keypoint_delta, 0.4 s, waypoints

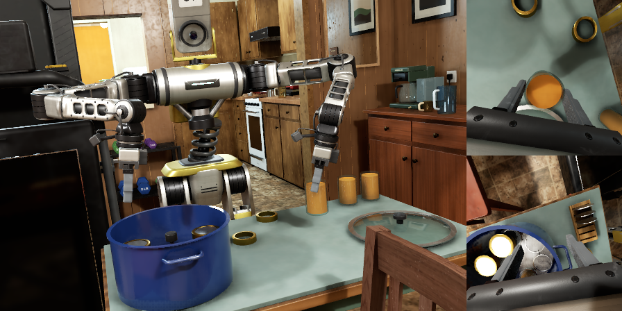R -296 273 1068, -16 99 -3, -23 -1 97, 78. L 213 339 1231, -24 97 7, 27 0 96, 65. Base. Camera 492, -2 18 98, 100 9 0

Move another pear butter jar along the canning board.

R477564591497504512487493508 L412516446484500483510500504 B500500500
